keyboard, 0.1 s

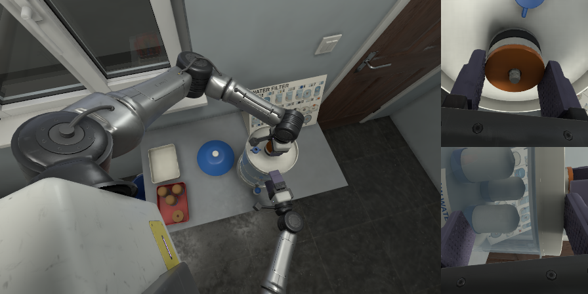R 208 763 158, -24 17 96, -4 -98 17, 94. L 211 693 273, 0 100 0, -5 0 100, 56. Base. Head 60 69. Camera 1820, 0 93 36, 100 0 0

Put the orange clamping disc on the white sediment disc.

L> a1 z12
